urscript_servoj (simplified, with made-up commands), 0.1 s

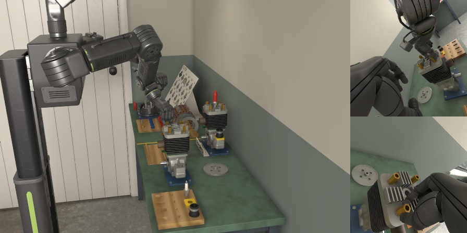R joints 106 -13 -130 94 85 -80 153, 452 35 231, 3 -3 -100, 67 -74 4, 3, tips 9 28 104, 15 50 106, 6 38 53, -9 36 47, -18 35 43. L joints 80 80 -94 114 129 -37 -61, 447 228 313, 12 -29 -95, -35 88 -31, 18, tips 14 -18 90, 14 -60 91, 5 -36 62, -8 -34 55, -18 -32 50. Torso joints 855. Base. Camera 230 -1392 776, 17 93 -34, 98 -18 -2
right: servoj([1.8544, -0.2300, -2.2761, 1.6427, 1.4749, -1.3955, 2.6765])
right: rq_move(244)
right: set_thumb([0.009, 0.028, 0.104])
right: set_index([0.015, 0.050, 0.106])
right: set_middle([0.006, 0.038, 0.053])
right: set_ring([-0.009, 0.036, 0.047])
right: set_little([-0.018, 0.035, 0.043])
left: servoj([1.3892, 1.3895, -1.6383, 1.9904, 2.2540, -0.6528, -1.0614])
left: rq_move(198)
left: set_thumb([0.014, -0.018, 0.090])
left: set_index([0.014, -0.060, 0.091])
left: set_middle([0.005, -0.036, 0.062])
left: set_ring([-0.008, -0.034, 0.055])
left: set_little([-0.018, -0.032, 0.050])
set_torso([0.855])
set_base([0.000, 0.000, 0.0000])

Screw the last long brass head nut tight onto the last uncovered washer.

right: servoj([1.8467, -0.1782, -2.2554, 1.7214, 1.3445, -1.3815, 2.6083])
right: rq_move(238)
right: set_thumb([0.009, 0.026, 0.104])
right: set_index([0.015, 0.052, 0.106])
right: set_middle([0.006, 0.037, 0.053])
right: set_ring([-0.009, 0.036, 0.046])
right: set_little([-0.018, 0.034, 0.044])
left: servoj([1.3880, 1.3889, -1.6388, 1.9895, 2.2543, -0.6519, -1.0628])
left: rq_move(197)
left: set_middle([0.005, -0.037, 0.062])
left: set_little([-0.017, -0.033, 0.050])
set_base([0.000, 0.000, 0.0002])
